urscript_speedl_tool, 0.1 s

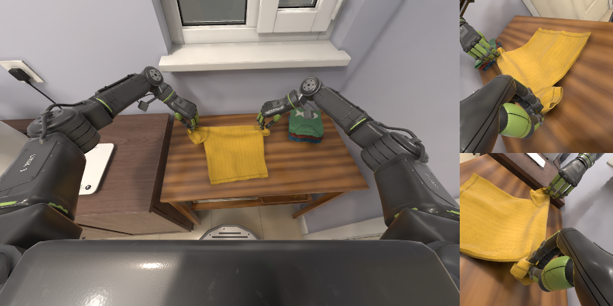R 153 515 463, -11 99 1, -99 -11 6, 0, tips 16 43 123, 21 57 125, 4 54 124, -12 51 122, -27 53 109. L -174 513 458, 0 100 0, -96 0 27, 0, tips 15 -44 122, 21 -58 126, 4 -52 124, -12 -51 122, -27 -53 109. Base. Head 0 57. Camera 597, 0 84 54, 100 0 0

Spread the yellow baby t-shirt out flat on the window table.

speedl(in_tool([0.026, 0.001, -0.036, 0.00, 0.00, 0.00]), a=5) # right
rq_move(255) # right
set_thumb([0.000, 0.000, 0.000]) # right
set_index([0.000, 0.000, 0.000]) # right
set_middle([0.000, 0.000, 0.000]) # right
set_ring([0.000, 0.000, 0.000]) # right
set_little([0.000, 0.000, 0.000]) # right
speedl(in_tool([0.036, -0.001, -0.038, 0.00, 0.00, 0.00]), a=5) # left
rq_move(255) # left
set_thumb([0.000, 0.000, 0.000]) # left
set_index([0.000, 0.000, 0.000]) # left
set_middle([0.000, 0.000, 0.000]) # left
set_ring([0.000, 0.000, 0.000]) # left
set_little([0.000, 0.000, 0.000]) # left
set_base([0.000, 0.000, 0.00])
set_head([0.00, 0.00])
